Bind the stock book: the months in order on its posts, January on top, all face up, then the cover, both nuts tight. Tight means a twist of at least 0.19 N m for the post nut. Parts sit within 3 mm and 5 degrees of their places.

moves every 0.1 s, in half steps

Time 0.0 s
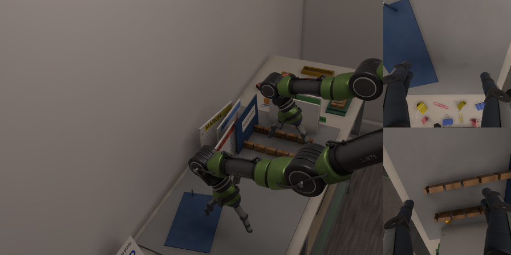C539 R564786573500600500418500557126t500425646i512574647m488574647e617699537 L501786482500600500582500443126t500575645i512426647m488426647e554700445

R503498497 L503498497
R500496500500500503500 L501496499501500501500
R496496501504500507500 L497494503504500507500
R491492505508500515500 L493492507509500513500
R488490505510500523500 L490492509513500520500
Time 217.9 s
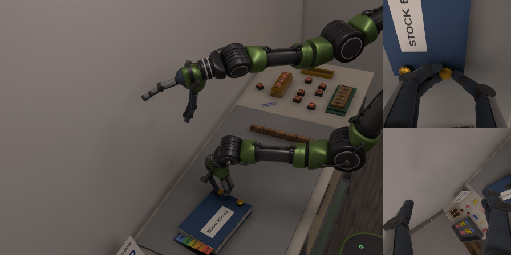C539 R464691511432572490570569518126t500425645i512574647m488574646e595672549 L496795522502600497432504574014t500515644i512483646m488485645e590727491

L503500510500602500500
L506500508502612499500
L507500507502616499500
R505498504 L509500506502618499500
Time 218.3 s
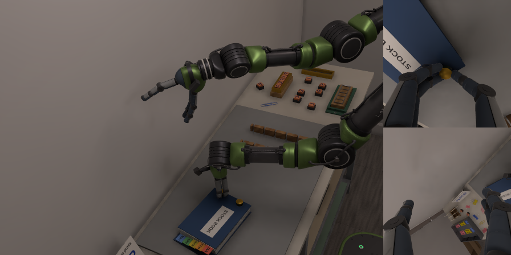C539 R463692511432572490570569518126t500425645i512574647m488574646e595672549 L496795522501600495483505598014t500515644i512483646m488485645e582723491

L510500507500618500500
L512500506500618500500
L513500505499618498500
L514500502499618498500
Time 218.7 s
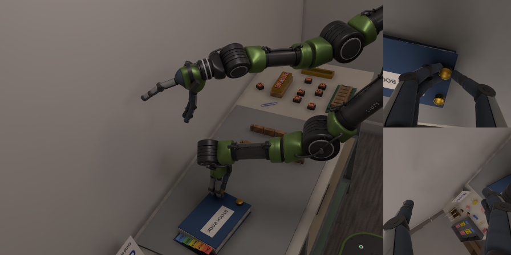C539 R463692511432573491570569518126t500425645i512574647m488574646e595672549 L497796523496600495558506581014t500515644i512483646m488485646e572716493

L516500501499618498500
L515500497500618500500i500520492m500517493
L515500497498618501500
L515500494497618500500
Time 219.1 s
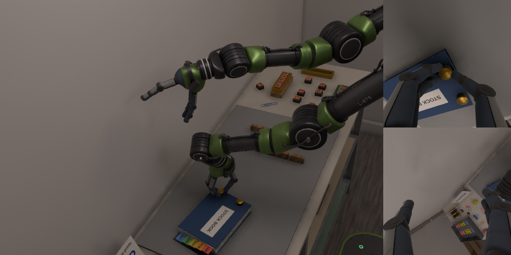C539 R463692512432573490570569518126t500425645i512574647m488574646e595672549 L497796522492600499597508524014t500515644i512483646m488485645e564709498

L514500492497618500500
L511500492498618497500
L510500490498618497500
L507500490498618497500
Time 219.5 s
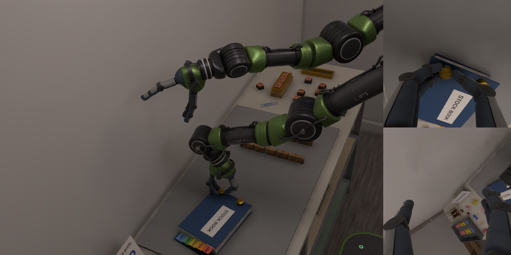C539 R463692512432573490570569518126t500425645i512574647m488574646e595672549 L497796521493600504589508455014t500515644i512483646m488485645e562705502

L505500489496618498500
L503500490496618498500
L500500490494618499500
L499500491494616499500
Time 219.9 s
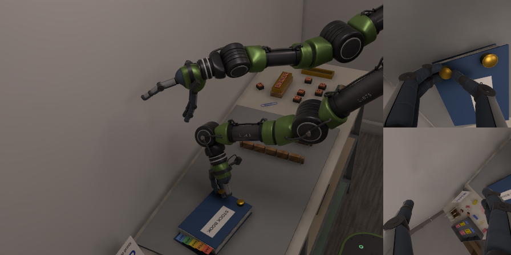C539 R463692512432572490570569518126t500425645i512574647m488574646e595672549 L497796520498600506538506408014t500515644i512483646m488485645e568710504

L497500495496616501500
L495500496496616501500
L495500496496618501500
L494500499497618502500
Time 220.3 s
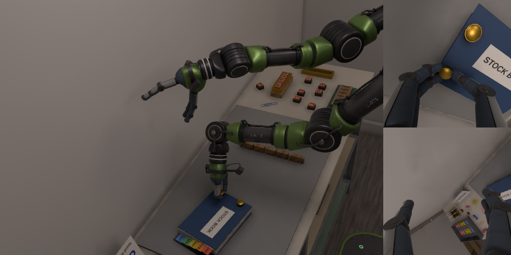C539 R463692511432572490570569518126t500425645i512574647m488574646e595672549 L496796520502600505479505402014t500515644i512483646m488485645e577717503

L496500501497618502500
L494500502498618504500
L494500502500618503500
L495500503500618503500
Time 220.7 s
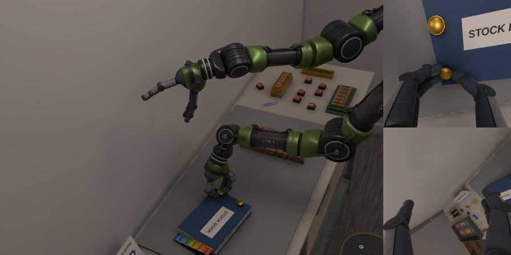C539 R464692511432572490570569518126t500425645i512574647m488574646e595672549 L495796521505600502415505447014t500515644i512483646m488485645e587724498

L497500507500614503500
L499500506501594504500
L499500506501570504500
L500500503501542504500
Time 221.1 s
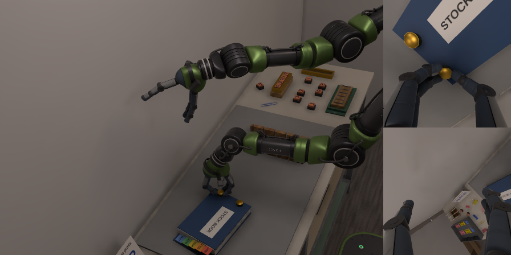C539 R463692511432572490570569518126t500425645i512574647m488574646e595672549 L495796521504600500400504498014t500515644i512483646m488485645e592727495

L500500503501520502500
hold
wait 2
L503498500500500500500
hold
